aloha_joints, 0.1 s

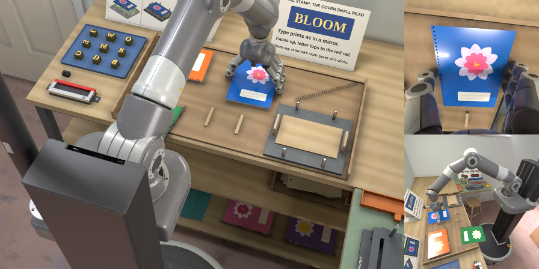R joints 8 58 -5 80 -7 48 60, 688 -131 34, 0 -1 -100, 4 -100 1, 152, tips 0 -90 176, 30 88 178, 0 88 178, -30 88 178. Torso joints 822. Base. Camera -464 -345 1303, 56 20 -81, 32 -95 -1
[0.141, 1.019, -0.092, 1.399, -0.119, 0.843, 1.042, 1.00, 0.000, -0.090, 0.176, 0.030, 0.088, 0.178, 0.000, 0.088, 0.178, -0.030, 0.088, 0.178, 0.822, 0.000, 0.000, 0.000]

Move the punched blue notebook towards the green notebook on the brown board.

[0.141, 1.029, -0.091, 1.396, -0.115, 0.834, 1.044, 1.00, 0.000, -0.090, 0.176, 0.030, 0.088, 0.178, 0.000, 0.089, 0.178, -0.030, 0.088, 0.178, 0.822, 0.000, 0.000, 0.000]
